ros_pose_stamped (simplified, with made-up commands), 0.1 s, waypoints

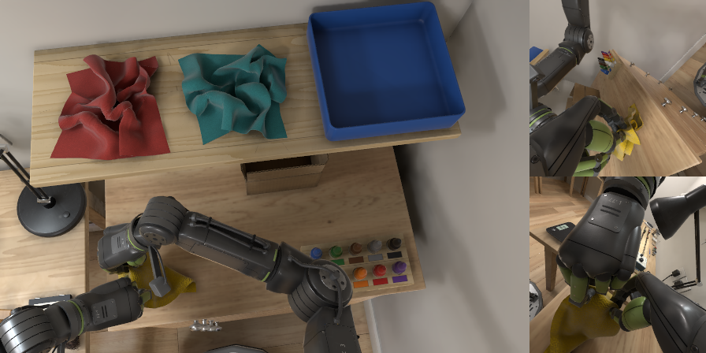R 460 78 111, -5 0 -100, 4 100 0, 3, tips 17 39 123, 24 57 125, 9 56 125, -10 42 56, -22 42 51. L 392 84 122, 33 -3 -94, 5 100 -1, 0, tips 14 -39 124, 25 -53 126, 6 -56 124, -10 -43 56, -22 -42 51. Base. Camera 277 -144 1044, 31 -8 -95, -22 -98 1
right_pose: {position: {x: 0.4601, y: 0.0777, z: 0.1111}, orientation: {x: -0.022, y: -0.999, z: 0.000, w: 0.025}}
right_gripper: {position: 0.0026}
right_thumb: {thumb_x: 0.0166, thumb_y: 0.0391, thumb_z: 0.1231}
right_index: {index_x: 0.0240, index_y: 0.0574, index_z: 0.1250}
right_middle: {middle_x: 0.0091, middle_y: 0.0558, middle_z: 0.1250}
right_ring: {ring_x: -0.0105, ring_y: 0.0424, ring_z: 0.0560}
right_little: {little_x: -0.0219, little_y: 0.0419, little_z: 0.0510}
left_pose: {position: {x: 0.3921, y: 0.0842, z: 0.1217}, orientation: {x: 0.025, y: 0.986, z: -0.010, w: 0.166}}
left_gripper: {position: 0.0004}
left_thumb: {thumb_x: 0.0145, thumb_y: -0.0394, thumb_z: 0.1241}
left_index: {index_x: 0.0248, index_y: -0.0531, index_z: 0.1255}
left_middle: {middle_x: 0.0063, middle_y: -0.0564, middle_z: 0.1240}
left_ring: {ring_x: -0.0100, ring_y: -0.0430, ring_z: 0.0559}
left_little: {little_x: -0.0218, little_y: -0.0417, little_z: 0.0510}
base: {forward: 0.0000, left: 0.0000, turn_left: 0.000}

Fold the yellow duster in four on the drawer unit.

right_pose: {position: {x: 0.4595, y: 0.0769, z: 0.1236}, orientation: {x: -0.020, y: -0.999, z: 0.001, w: 0.026}}
right_gripper: {position: 0.0001}
right_thumb: {thumb_x: 0.0183, thumb_y: 0.0652, thumb_z: 0.1111}
right_index: {index_x: 0.0210, index_y: 0.0439, index_z: 0.1197}
right_middle: {middle_x: 0.0056, middle_y: 0.0426, middle_z: 0.1179}
right_ring: {ring_x: -0.0098, ring_y: 0.0422, ring_z: 0.0560}
right_little: {little_x: -0.0214, little_y: 0.0419, little_z: 0.0509}
left_pose: {position: {x: 0.3908, y: 0.0836, z: 0.1341}, orientation: {x: 0.004, y: 0.982, z: -0.004, w: 0.190}}
left_gripper: {position: 0.0000}
left_thumb: {thumb_x: 0.0187, thumb_y: -0.0685, thumb_z: 0.1102}
left_index: {index_x: 0.0203, index_y: -0.0395, index_z: 0.1192}
left_middle: {middle_x: 0.0055, middle_y: -0.0456, middle_z: 0.1188}
left_ring: {ring_x: -0.0101, ring_y: -0.0433, ring_z: 0.0557}
left_little: {little_x: -0.0211, little_y: -0.0409, little_z: 0.0512}
base: {forward: -0.0005, left: 0.0002, turn_left: 0.000}
